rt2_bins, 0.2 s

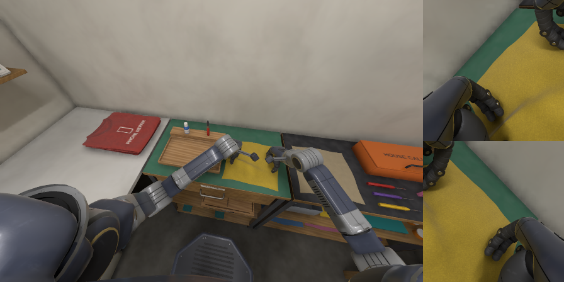R 515 -203 14, 0 1 -100, 98 20 1, 41, tips 15 4 124, 24 60 124, 6 60 124, -10 40 66, -21 39 59. L 520 -27 15, 1 -1 -100, -97 25 -2, 33, tips 15 -9 124, 24 -57 126, 6 -58 125, -10 -40 66, -21 -39 60. Base. Camera 106 13 608, 63 12 -76, 18 -98 0

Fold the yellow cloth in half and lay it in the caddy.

0 130 128 128 128 128 128 165 128 127 128 128 126 128 128 126 128 128 128 128 128 128 128 130 128 128 128 128 128 186 128 128 128 128 131 128 128 130 128 128 128 128 128 128 128 128 128 128
